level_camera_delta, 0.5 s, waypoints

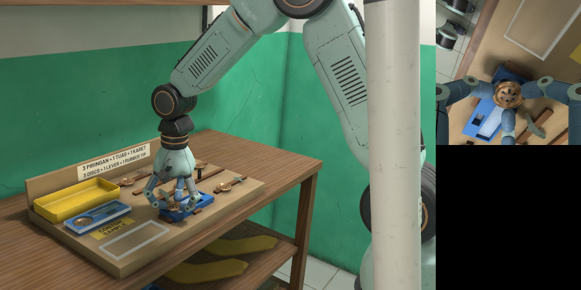R -83 463 840, 0 100 0, -78 0 62, 34, tips 0 -26 132, 22 12 133, -21 12 133. Base. Camera 515, 1 35 94, 100 -3 0

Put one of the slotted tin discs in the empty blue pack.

R502506502500500500485t500505497i492496496m507496496 B500500500
